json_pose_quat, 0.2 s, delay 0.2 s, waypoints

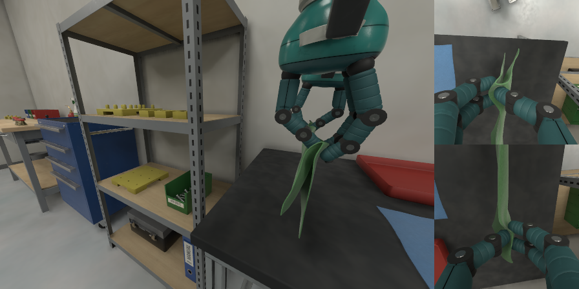R 556 -180 187, 16 4 -99, 43 90 11, 0, tips 0 -3 144, 12 10 147, -12 10 144. L 395 -95 184, 7 -4 -100, 41 91 -1, 0, tips 0 -7 139, 12 -20 146, -12 -18 146. Base. Head 5 15. Camera 201 9 234, 96 8 -26, 9 -100 0
{"right": {"position": [0.556, -0.180, 0.187], "rotation": [0.075, 0.224, 0.971, 0.037], "gripper": 0.000, "thumb": [0.000, -0.003, 0.144], "index": [0.012, 0.010, 0.147], "middle": [-0.012, 0.010, 0.144]}, "left": {"position": [0.395, -0.095, 0.184], "rotation": [0.040, 0.209, 0.977, -0.012], "gripper": 0.000, "thumb": [0.000, -0.007, 0.139], "index": [0.012, -0.020, 0.146], "middle": [-0.012, -0.018, 0.146]}, "base": [0.000, 0.000, 0.000], "head": [0.088, 0.262]}

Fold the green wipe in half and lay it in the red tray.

{"right": {"position": [0.556, -0.180, 0.186], "rotation": [0.070, 0.224, 0.971, 0.037], "thumb": [0.000, 0.017, 0.132], "index": [0.012, -0.012, 0.138], "middle": [-0.012, -0.001, 0.140]}, "left": {"position": [0.395, -0.096, 0.183], "rotation": [0.038, 0.210, 0.977, -0.010], "thumb": [0.000, -0.016, 0.134], "index": [0.012, -0.005, 0.140], "middle": [-0.012, -0.003, 0.140]}, "base": [0.002, -0.022, 0.000], "head": [0.081, 0.262]}
